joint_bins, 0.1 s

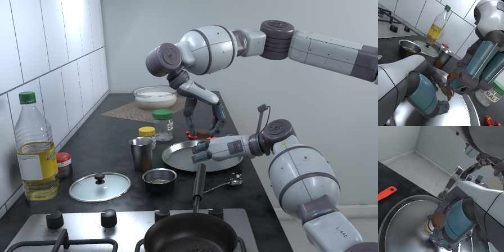R joints 139 34 -109 73 128 -114 -140, 750 -243 1002, 0 0 -100, -100 0 0, 32, tips 21 29 153, 34 82 155, 9 82 154. L joints 90 16 -73 112 0 -76 138, 748 -233 935, 45 -77 -45, -86 -50 0, 36, tips 22 -28 153, 30 -85 154, 6 -84 154. Torso joints 347. Camera 811 789 1358, -1 -95 -31, -100 2 -2

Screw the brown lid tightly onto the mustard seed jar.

127 128 128 128 127 129 128 37 128 126 129 128 129 128 128 129 128 128 128 128 128 128 128 128 45 128 128 128 128 128 128 128 128 128 128
